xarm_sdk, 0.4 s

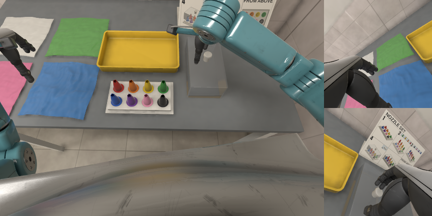R 476 -190 148, -1 1 -100, 86 -51 -1, 54, tips 15 12 124, 21 81 126, 4 82 125. L 482 330 183, 0 0 -100, -98 -19 0, 96, tips 15 12 123, 21 -106 124, 4 -106 125. Base. Head -9 66. Camera 118 -9 546, 40 -6 -91, -15 -99 0
right.set_servo_cartesian([476.1, -190.3, 147.9, -179.5, -0.1, 59.5])
right.set_gripper_position(477)
right.move_thumb(15.0, 12.4, 124.5)
right.move_index(21.1, 81.1, 125.5)
right.move_middle(4.1, 81.6, 125.1)
left.set_servo_cartesian([481.6, 330.0, 182.7, -180.0, -0.1, -79.3])
left.set_gripper_position(850)
left.move_thumb(15.2, 12.0, 123.1)
left.move_index(21.2, -105.7, 124.2)
left.move_middle(4.1, -106.2, 125.3)
base.move(0.0, 0.0, 0.0)
head.move(-8.6, 65.8)

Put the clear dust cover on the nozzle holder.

right.set_servo_cartesian([493.9, -222.7, 147.5, -179.7, 0.3, 44.1])
right.set_gripper_position(483)
right.move_thumb(15.1, 11.8, 124.5)
right.move_index(21.1, 81.3, 125.6)
right.move_middle(4.1, 81.7, 125.1)
left.set_servo_cartesian([481.3, 330.0, 182.5, -180.0, -0.1, -79.3])
base.move(-0.1, -0.1, 0.0)
